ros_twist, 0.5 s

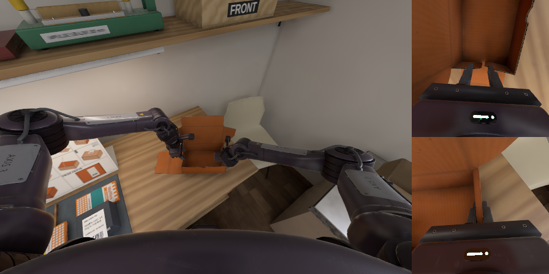R 525 -99 23, 52 0 -86, 2 -100 1, 9. L 510 122 78, 11 -18 -98, -99 -2 -10, 35. Base. Head 0 52. Camera 124 -1 708, 62 0 -78, 0 -100 0

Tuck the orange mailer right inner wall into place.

right_twist: {linear: {x: 0.002, y: 0.002, z: 0.001}, angular: {x: 0.04, y: 0.00, z: 0.00}}
right_gripper: {position: 0.000}
left_twist: {linear: {x: -0.028, y: 0.013, z: 0.070}, angular: {x: -0.18, y: -0.01, z: 0.07}}
left_gripper: {position: 0.000}
cmd_vel: {linear: {x: 0.000, y: 0.000}, angular: {z: 0.000}}
head: {pan: 0.00, tilt: 0.00}
